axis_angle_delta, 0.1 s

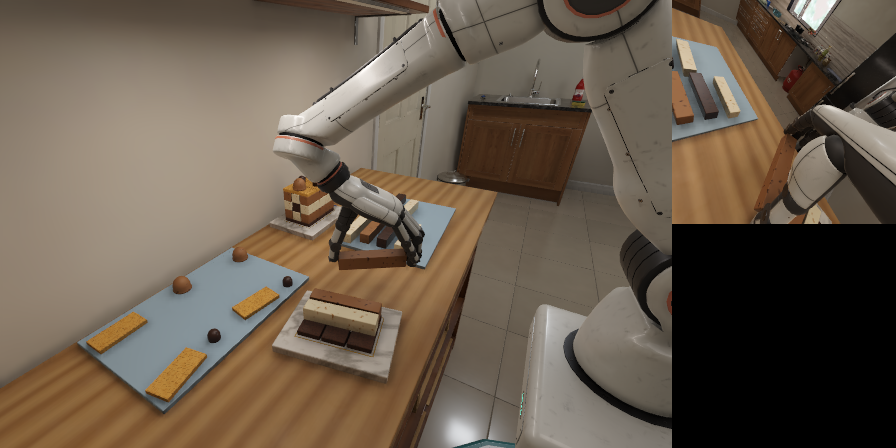R 506 -50 116, -3 -3 -100, -82 -57 4, 136, tips 21 -21 173, 30 146 178, 6 143 178, -18 139 173, -40 140 150. Base. Camera 261 506 509, 46 -75 -47, -85 -52 -1

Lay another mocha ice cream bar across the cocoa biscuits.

position: -0.3 5.4 0.0; rotation: 0.13 -0.04 -0.99 7.1; gripper: 12.9; thumb: -0.1 0.4 0.1; index: 0.0 -0.5 0.2; middle: 0.0 -0.4 0.0; little: 0.0 0.0 0.0
base: 0.0 0.0 0.0
